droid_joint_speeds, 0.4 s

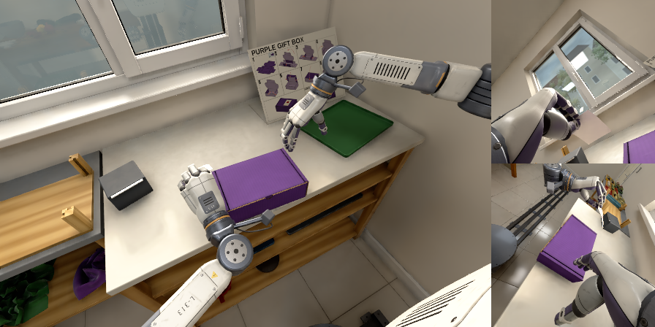R joints 73 43 -71 87 98 -77 -43, 558 -173 989, -5 -15 -99, 10 98 -15, 96, tips 15 -11 123, 21 104 125, 4 105 126, -13 106 122, -28 104 103. L joints 31 45 -69 119 -63 -73 98, 563 160 1020, 93 6 -36, -36 -3 -93, 0, tips 15 -41 123, 21 -52 125, 5 -52 125, -12 -47 120, -27 -49 110. Torso joints 735. Base. Camera 157 180 1440, 65 -24 -72, -43 -90 -9

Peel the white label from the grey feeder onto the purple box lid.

[0.00, 0.00, 0.00, 0.00, 0.00, 0.00, 0.00, 0.00, 0.000, 0.000, 0.000, 0.000, 0.000, 0.000, 0.000, 0.000, 0.000, 0.000, 0.000, 0.000, 0.000, 0.000, 0.000, -0.06, -0.42, -0.23, -0.03, -0.27, -0.11, -0.23, 1.00, 0.002, 0.002, 0.001, 0.000, 0.000, 0.000, 0.000, 0.000, 0.000, 0.000, 0.000, 0.000, 0.000, 0.000, 0.000, 0.002, 0.000, 0.000, 0.000]
